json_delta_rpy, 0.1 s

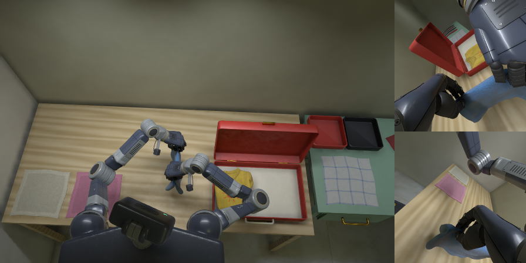R 366 -83 988, 1 0 -100, 15 99 0, 4, tips 14 41 123, 20 60 126, 5 60 125, -13 54 122, -28 56 109. L 521 -90 988, 0 1 -100, -6 100 1, 4, tips 16 -42 122, 22 -62 126, 4 -61 125, -12 -55 122, -27 -57 110. Base. Camera -142 -152 2450, 46 -3 -89, -1 -100 3

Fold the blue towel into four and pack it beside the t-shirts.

{"right": {"position": {"x": -7.3, "y": -7.1, "z": 5.1}, "grip": 0.00}, "left": {"position": {"x": -7.4, "y": -6.8, "z": 4.9}, "grip": 0.00}}
